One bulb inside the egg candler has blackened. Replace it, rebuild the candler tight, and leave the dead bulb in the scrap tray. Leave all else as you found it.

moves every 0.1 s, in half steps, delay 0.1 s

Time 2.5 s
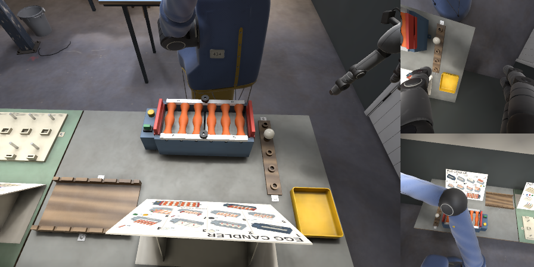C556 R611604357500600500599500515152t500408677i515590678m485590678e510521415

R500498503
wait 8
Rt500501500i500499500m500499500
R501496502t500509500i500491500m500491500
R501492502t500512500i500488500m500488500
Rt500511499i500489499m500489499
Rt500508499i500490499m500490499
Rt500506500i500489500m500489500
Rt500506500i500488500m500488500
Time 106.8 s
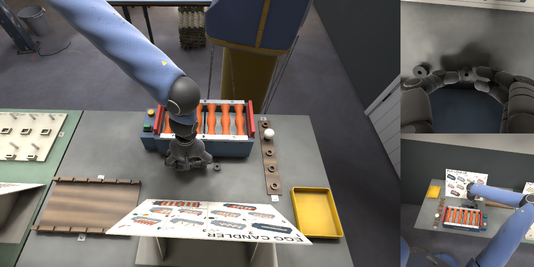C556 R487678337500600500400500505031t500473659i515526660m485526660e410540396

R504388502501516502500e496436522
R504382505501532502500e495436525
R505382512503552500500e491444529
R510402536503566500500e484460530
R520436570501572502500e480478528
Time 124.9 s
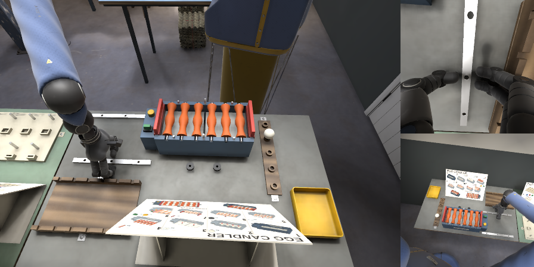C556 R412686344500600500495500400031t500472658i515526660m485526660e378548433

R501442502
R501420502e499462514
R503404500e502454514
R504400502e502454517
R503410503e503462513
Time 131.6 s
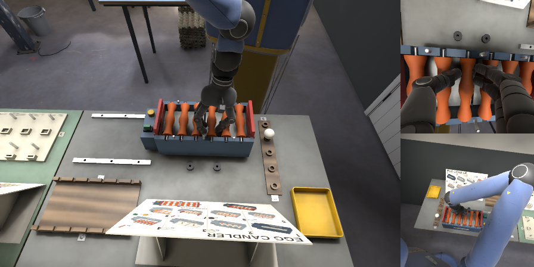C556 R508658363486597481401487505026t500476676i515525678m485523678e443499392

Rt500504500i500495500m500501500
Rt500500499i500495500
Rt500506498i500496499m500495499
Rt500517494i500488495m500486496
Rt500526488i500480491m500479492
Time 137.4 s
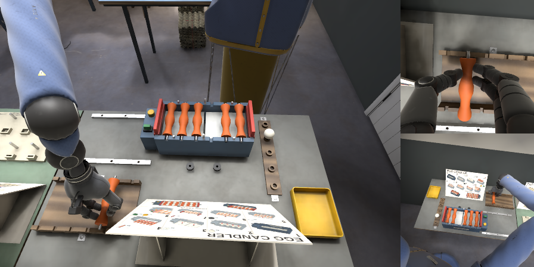C556 R423670294499597477400500505018t500480676i515520677m485521678e397538410

R504536499500502500500
R503538500
R503524500
hold
R503500503
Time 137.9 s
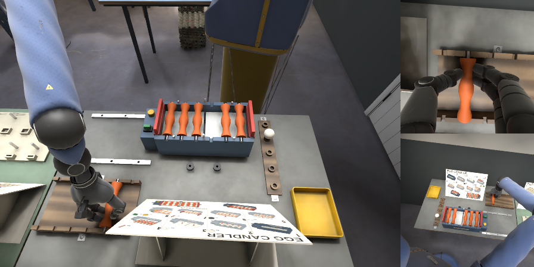C556 R423677294499597477400500505018t500480676i515520677m485521678e398543408

R501496502
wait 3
R503498500t500514495i500489497m500488496
Rt500501500i500499500m500499500
R503496500t500499500i500501500m500501500
Rt500498500i500502500m500502500
Rt500497499i500503499m500503499
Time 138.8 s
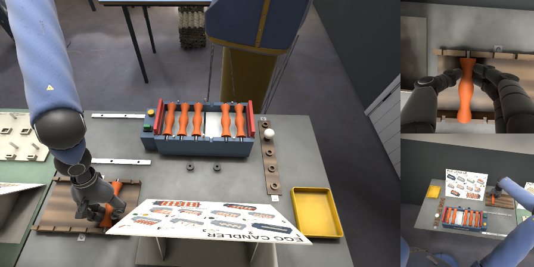C556 R423678294499597477400500505024t500477677i515523678m485524678e398543408

Rm500502500
hold
Rt500498500i500501500
Ri500501501
Rt500499501
R503486503t500499501
R503468503
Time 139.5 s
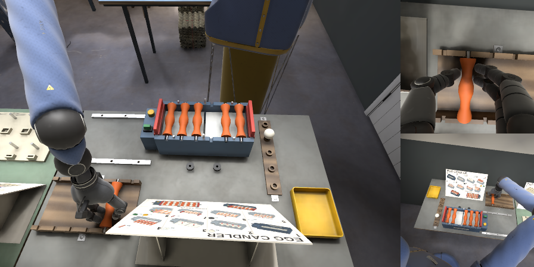C556 R423676294499597477400500505030t500473677i515525678m485525678e397542408

R505446512
R511430531
R516424558
R522434587
R526442604e463460567
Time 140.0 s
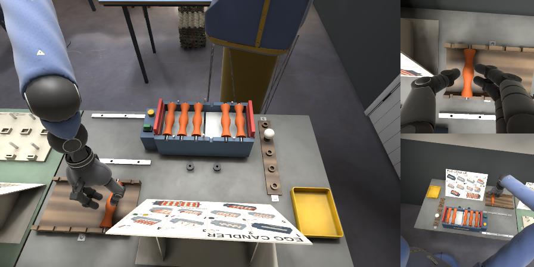C556 R427659309499597476400500506030t500473677i515525678m485525678e391532420

R528446606e467460568
R531446606
R535448605504500499500
R546450603
R563456594e490474538
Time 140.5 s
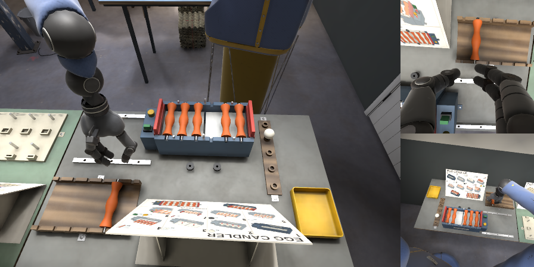C556 R437645337499597476400500506030t500473677i515525678m485525678e382522440

R579462582506498500500e503470516
R597472569e516474491
R610482553e526478469
R618490538504500499500e539480448
R620496529e549480434
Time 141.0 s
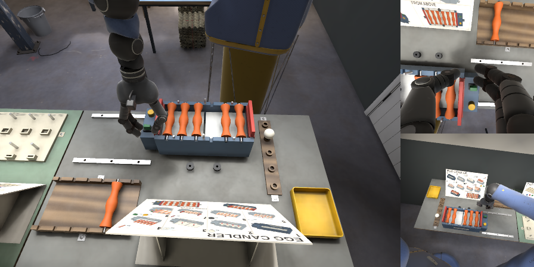C556 R461639351499597477400500505030t500473677i515525678m485525678e388513436

R621500527e555484429
R622498524e562484428
R620498526502500499500
R623498526
R622498524503500500500e578488425
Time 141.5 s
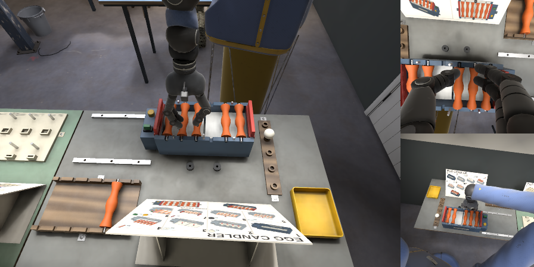C556 R494639357499598478400500505030t500473677i515525678m485525678e407507414

R617504523e582490427
R613510521502500499500e581498432
R589530518e567516440
R550556512e536540450
R521566506e511554461
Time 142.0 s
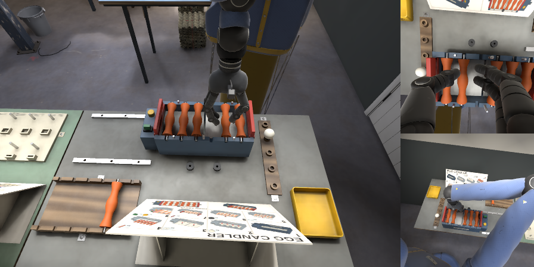C556 R520648362498598480400499505030t500473677i515525678m485525678e429509395

R505558503e501550473
R501544502e496540483
R503532503e495530488
R504518502
R504506502
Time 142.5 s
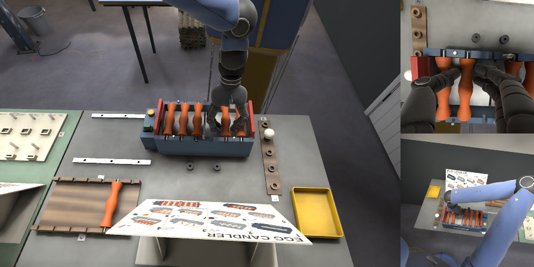C556 R520658362499598480400500505030t500473677i515525678m485525678e431517390

hold
hold
hold
Rt500505500i500495500m500495500
hold
Rt500506500i500495500m500495500
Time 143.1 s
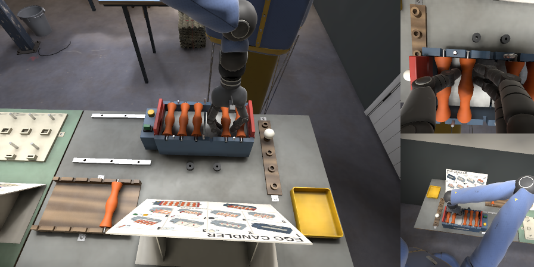C556 R520658362499598480400500505023t500477677i515522679m485522678e430518390

Rt500501500i500499500m500499500
Rt500511496i500492497m500492497
Rt500521491i500483494m500484494
Rt500529486i500478491m500478491
Rt500527487i500478491
R501492502t500527487i500477491m500477491
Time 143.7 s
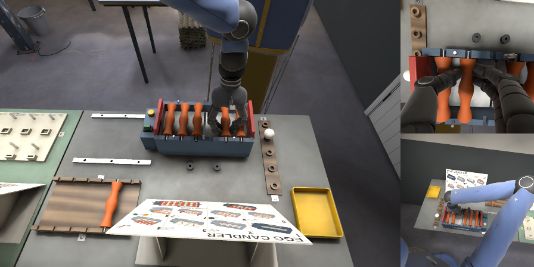C556 R520659362499598480400500505019t500480676i515521678m485521678e430518390

R501484502
R503472500
R504462502
R504456502
R501454502
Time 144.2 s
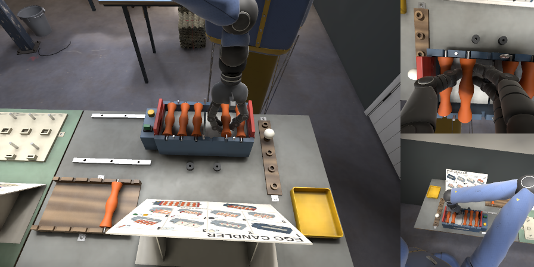C556 R520652363499598480400500505019t500480676i515521678m485521678e430512393

R501464502
R503480500
hold
hold
hold
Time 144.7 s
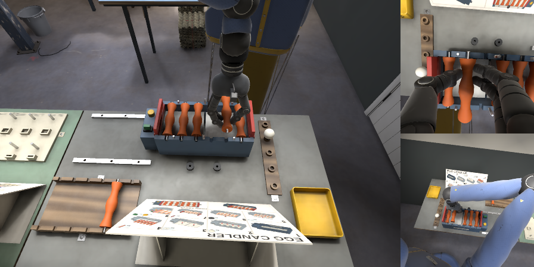C556 R520646362499598480400500505019t500480676i515521678m485521678e429509395

hold
R500474503e492482515
R492450499e482468531
R461450494e452476549
R424464486e423492564
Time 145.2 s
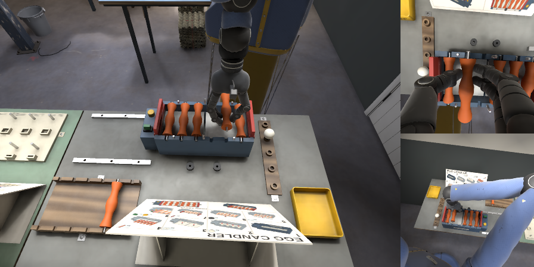C556 R516639362499598480400500505019t500480676i515521678m485521678e425504401

R398482480e407508570
R387496479500500500500e404520572
R387500479498500501500e408526574
R388500478498500501500e417528575
R388498478498500501500e424526577
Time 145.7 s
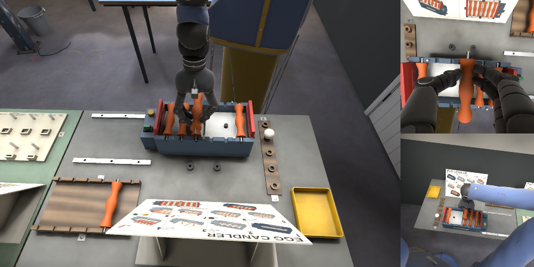C556 R488638356500598479400501505019t500480676i515521678m485521678e400509421

R387500479e429528574
R387500479497502503500e435530572
R387500476e443530568
R389504469498500501500e453526559
R392508458498500501500e464526544
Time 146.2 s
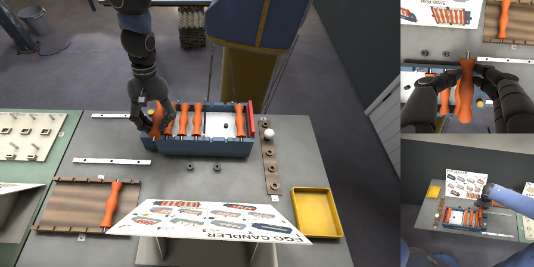C556 R453639349500597477400501505019t500480676i515521678m485521678e384516441

R402514445e476526524
R413518433t500526488i500477490e487530500
R422524419e499530477
R433528410e509528461
R445532402e518528447
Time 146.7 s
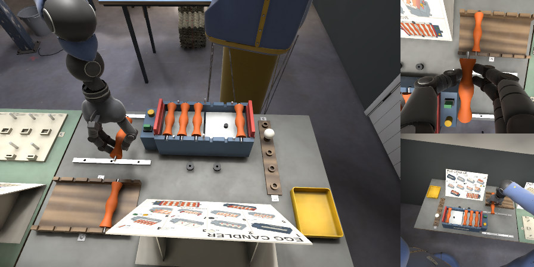C556 R429645332500597478400501505019t500480676i515521678m485521678e382523439

R452532399496500501500e526528438
R455532399
R456534400
R460542405
R465550417
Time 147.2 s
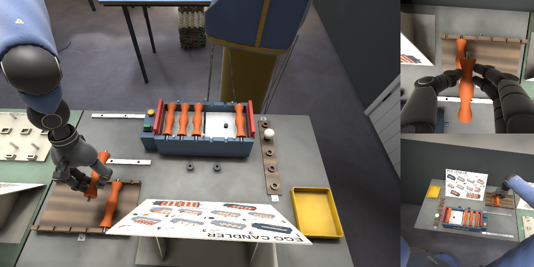C556 R414656304500597477400501505019t500480676i515521678m485521678e390532421

R480560446
R493564474497502503500
R503558492
R506546498
R507534502
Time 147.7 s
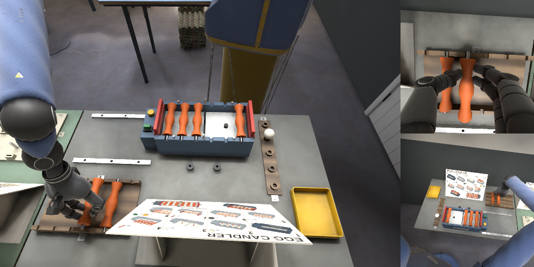C556 R409673294499597477400500506019t500480676i515521678m485521678e393543413

R507524502
R506510500
R504500499
hold
hold
